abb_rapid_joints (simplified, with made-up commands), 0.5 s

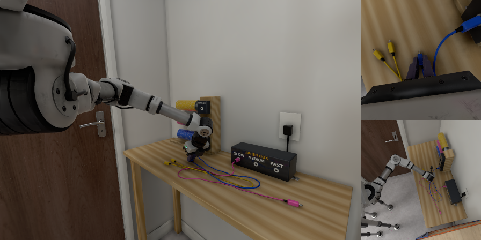R joints -43 94 116 94 118 81 -126, 815 117 17, 23 51 -83, 92 -39 2, 12. Torso joints 688. Base. Camera 190 -326 345, 77 62 -16, 62 -78 -4
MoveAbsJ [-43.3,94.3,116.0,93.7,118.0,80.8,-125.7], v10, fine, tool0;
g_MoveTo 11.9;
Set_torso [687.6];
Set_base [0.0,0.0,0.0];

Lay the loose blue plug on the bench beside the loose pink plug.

MoveAbsJ [-44.2,96.9,114.1,97.4,116.4,82.4,-125.4], v30, fine, tool0;
g_MoveTo 0.4;
Set_base [0.1,0.0,0.0];
